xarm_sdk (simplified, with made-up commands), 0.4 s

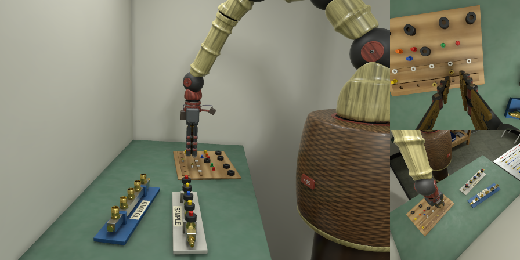R 431 -465 929, 0 1 -100, 24 97 1, 23. Base. Camera 771 769 1333, -27 -93 -24, -96 27 3
arm.set_servo_cartesian([431.1, -464.5, 929.3, 179.2, -0.1, 165.9])
arm.set_gripper_position(148)
base.move(0.0, 0.0, 0.0)

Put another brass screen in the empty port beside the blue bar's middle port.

arm.set_servo_cartesian([423.5, -473.9, 898.9, 179.7, -0.3, 165.8])
base.move(0.0, -0.2, 0.0)
